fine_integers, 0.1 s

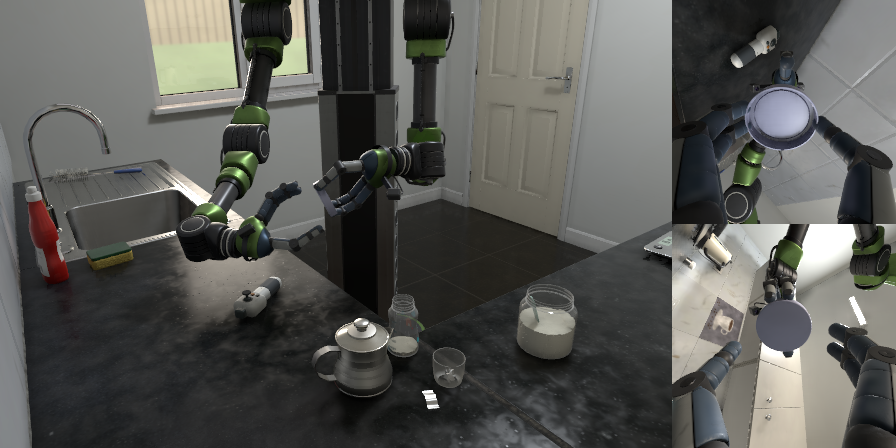R 608 13 184, -37 82 43, -64 -56 52, 96, tips 0 -57 146, 12 56 146, -12 56 146. L 585 58 206, 38 -82 -43, 64 -11 76, 68, tips 0 41 145, 12 -44 146, -12 -44 146. Camera 1502 291 516, -91 -22 -36, -22 98 -4
60755,1284,18372,-9343,11400,22592,9583,0,-5700,14550,1151,5592,14631,-1152,5593,14631,58531,5792,20648,17723,9622,-869,6754,0,4063,14457,1152,-4414,14619,-1152,-4389,14620

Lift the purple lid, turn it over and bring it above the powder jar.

59795,3041,18928,-9408,11332,22653,8887,0,-5129,14607,1152,5079,14688,-1151,5079,14688,58527,5798,20649,17724,9620,-871,5273,0,716,13581,1151,-1359,14112,-1151,-1335,14112
